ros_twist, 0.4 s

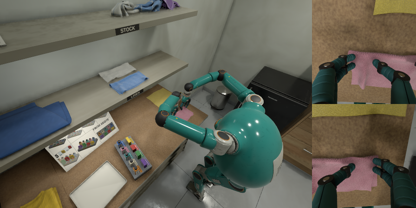R 507 -65 35, 0 -1 -100, 3 -100 1, 40, tips 0 -29 146, 12 28 147, -12 28 147. L 502 101 35, -1 1 -100, 4 -100 -1, 40, tips 0 29 146, 12 -28 147, -12 -28 147. Base. Camera 48 768 949, 50 -51 -70, -68 -73 5

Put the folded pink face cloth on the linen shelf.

right_twist: {linear: {x: 0.000, y: 0.000, z: -0.006}, angular: {x: 0.00, y: 0.00, z: 0.00}}
right_gripper: {position: 0.040}
right_thumb: {thumb_x: 0.000, thumb_y: 0.000, thumb_z: 0.000}
right_index: {index_x: 0.000, index_y: 0.000, index_z: 0.000}
right_middle: {middle_x: 0.000, middle_y: 0.000, middle_z: 0.000}
left_twist: {linear: {x: 0.001, y: 0.000, z: -0.006}, angular: {x: 0.00, y: 0.00, z: 0.00}}
left_gripper: {position: 0.040}
left_thumb: {thumb_x: 0.000, thumb_y: 0.000, thumb_z: 0.000}
left_index: {index_x: 0.000, index_y: 0.000, index_z: 0.000}
left_middle: {middle_x: 0.000, middle_y: 0.000, middle_z: 0.000}
cmd_vel: {linear: {x: 0.000, y: 0.000}, angular: {z: 0.000}}
